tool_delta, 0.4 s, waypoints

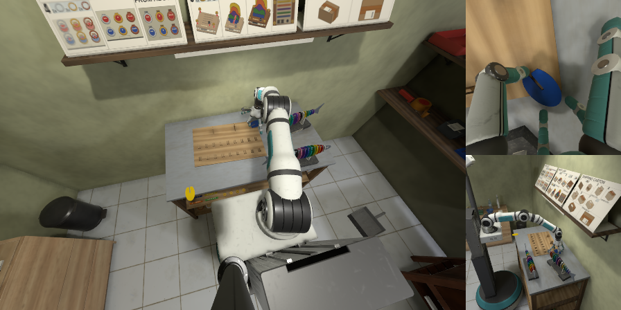R 166 867 802, -1 100 2, 83 0 56, 84, tips 0 -50 146, 113 -37 129, 30 41 147, -29 41 147, -113 -37 129. Base. Head -14 59. Camera 897, 0 86 51, 100 0 0

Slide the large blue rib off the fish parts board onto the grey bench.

R498504510498500500501t500500500i500499500m500500500r500500500l500500500 B500500500
